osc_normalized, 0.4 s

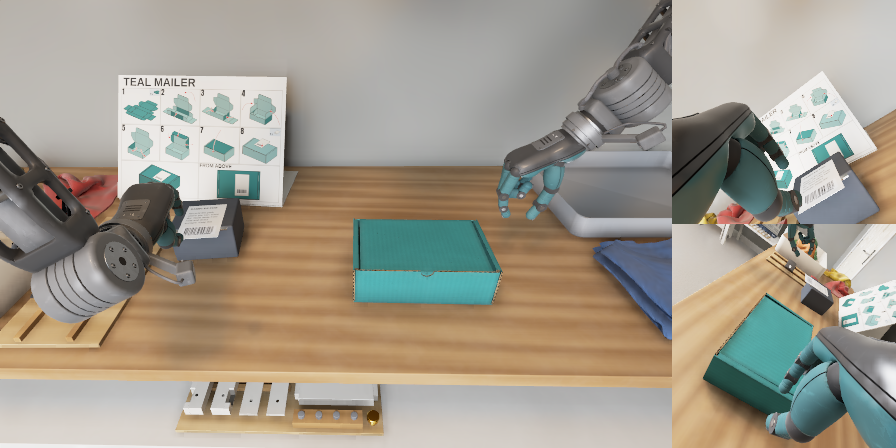R -112 -176 129, 1 3 -100, 49 87 3, 14, tips 15 27 125, 16 67 125, 6 44 74, -10 40 66. L 69 352 145, 63 -21 -74, -70 24 -67, 15, tips 15 -26 124, 15 -68 126, 6 -43 73, -10 -40 66. Base. Camera -486 324 471, 76 -33 -55, -41 -91 -1

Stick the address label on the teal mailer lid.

[0.000, 0.000, 0.000, 0.000, 0.000, 0.000, 0.71, 0.000, 0.000, 0.000, 0.000, 0.000, 0.000, 0.000, 0.000, 0.000, 0.000, 0.000, 0.000, 0.035, -0.007, -0.125, -0.040, -0.130, 0.000, 0.70, -0.001, -0.005, 0.006, 0.001, 0.010, -0.006, 0.000, -0.005, 0.007, 0.000, 0.000, 0.000, 0.000, 0.000, 0.000]
